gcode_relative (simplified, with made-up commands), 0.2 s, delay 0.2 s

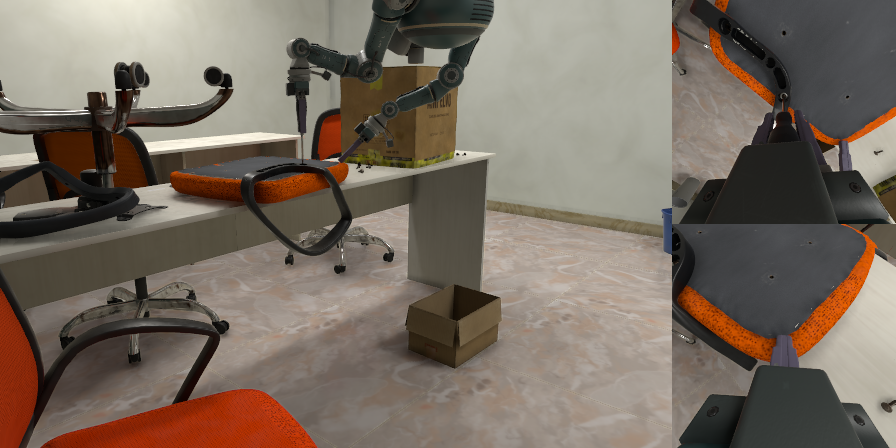R 304 131 832, 46 53 -71, 76 -65 0, 0. L 240 351 952, -1 -1 -100, 88 -47 0, 30. Camera -1031 1351 1075, 72 -64 -25, -67 -74 -1

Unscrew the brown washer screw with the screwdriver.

T2 G91 G1 X0.0 Y0.0 Z0.0 A0.0 B-0.1 C24.7 S0.3
